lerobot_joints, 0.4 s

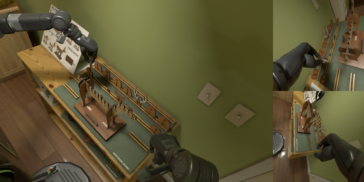R joints 95 86 -78 110 114 -73 -30, 375 -350 1155, 0 0 -100, 57 82 0, 5, tips 15 32 124, 16 62 126, 7 43 74, -10 40 66, -21 39 59. L joints 89 53 -80 96 94 -60 -5, 520 189 1114, 1 -3 -100, -68 73 -3, 0, tips 15 -39 125, 16 -56 126, 7 -44 64, -10 -41 58, -22 -41 52. Torso joints 378. Base. Camera 145 -382 1703, 54 36 -76, 68 -72 14
{"right_j1.pos": 95.0, "right_j2.pos": 85.6, "right_j3.pos": -78.0, "right_j4.pos": 109.8, "right_j5.pos": 114.4, "right_j6.pos": -73.3, "right_j7.pos": -30.1, "right_grip.pos": 5, "right_thumb_x.pos": 15.1, "right_thumb_y.pos": 32.4, "right_thumb_z.pos": 124.5, "right_index_x.pos": 15.5, "right_index_y.pos": 61.6, "right_index_z.pos": 125.6, "right_middle_x.pos": 6.5, "right_middle_y.pos": 43.1, "right_middle_z.pos": 73.9, "right_ring_x.pos": -10.0, "right_ring_y.pos": 40.1, "right_ring_z.pos": 66.0, "right_little_x.pos": -21.2, "right_little_y.pos": 39.4, "right_little_z.pos": 59.3, "left_j1.pos": 88.8, "left_j2.pos": 52.7, "left_j3.pos": -79.9, "left_j4.pos": 95.7, "left_j5.pos": 93.8, "left_j6.pos": -60.4, "left_j7.pos": -4.6, "left_grip.pos": 0, "left_thumb_x.pos": 14.9, "left_thumb_y.pos": -39.2, "left_thumb_z.pos": 124.9, "left_index_x.pos": 16.0, "left_index_y.pos": -55.5, "left_index_z.pos": 125.9, "left_middle_x.pos": 6.5, "left_middle_y.pos": -44.2, "left_middle_z.pos": 64.1, "left_ring_x.pos": -9.7, "left_ring_y.pos": -41.5, "left_ring_z.pos": 57.6, "left_little_x.pos": -21.6, "left_little_y.pos": -41.0, "left_little_z.pos": 52.4, "t1.pos": 377.6, "forward.pos": 0.0, "left.pos": 0.0, "turn_left.pos": 0.0}

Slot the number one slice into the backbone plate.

{"right_j1.pos": 95.0, "right_j2.pos": 85.6, "right_j3.pos": -78.0, "right_j4.pos": 109.8, "right_j5.pos": 114.4, "right_j6.pos": -73.3, "right_j7.pos": -30.1, "right_grip.pos": 5, "right_thumb_x.pos": 15.3, "right_thumb_y.pos": 32.5, "right_thumb_z.pos": 124.5, "right_index_x.pos": 15.5, "right_index_y.pos": 61.5, "right_index_z.pos": 125.6, "right_middle_x.pos": 6.5, "right_middle_y.pos": 43.2, "right_middle_z.pos": 73.3, "right_ring_x.pos": -10.0, "right_ring_y.pos": 40.0, "right_ring_z.pos": 65.1, "right_little_x.pos": -21.0, "right_little_y.pos": 39.3, "right_little_z.pos": 59.4, "left_j1.pos": 90.2, "left_j2.pos": 52.9, "left_j3.pos": -74.2, "left_j4.pos": 95.9, "left_j5.pos": 106.9, "left_j6.pos": -68.8, "left_j7.pos": -21.8, "left_grip.pos": 0, "left_thumb_x.pos": 16.0, "left_thumb_y.pos": -48.3, "left_thumb_z.pos": 121.4, "left_index_x.pos": 17.4, "left_index_y.pos": -46.0, "left_index_z.pos": 122.8, "left_middle_x.pos": 6.5, "left_middle_y.pos": -44.1, "left_middle_z.pos": 63.9, "left_ring_x.pos": -9.8, "left_ring_y.pos": -40.8, "left_ring_z.pos": 58.2, "left_little_x.pos": -21.1, "left_little_y.pos": -40.6, "left_little_z.pos": 52.8, "t1.pos": 377.5, "forward.pos": -0.1, "left.pos": -0.1, "turn_left.pos": 0.0}
